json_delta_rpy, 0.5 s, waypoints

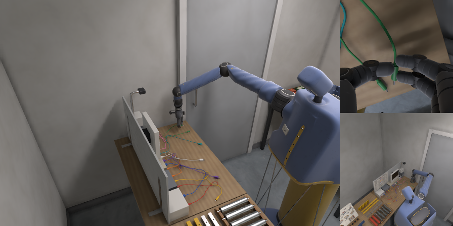R 653 -779 43, -5 2 -100, -30 -95 -1, 2, tips 0 -15 157, 15 8 159, -15 11 160. Base. Camera 1003 972 1389, -12 -82 -56, -99 17 -3

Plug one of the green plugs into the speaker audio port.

{"arm": {"position": {"x": 40.2, "y": 2.1, "z": 41.9}, "rotation": {"roll": 4.5, "pitch": -0.4, "yaw": -35.3}, "grip": 0.00, "thumb": {"thumb_x": 0.0, "thumb_y": 15.7, "thumb_z": -9.5}, "index": {"index_x": 0.0, "index_y": -12.3, "index_z": -7.3}, "middle": {"middle_x": 0.0, "middle_y": -14.4, "middle_z": -7.9}}}
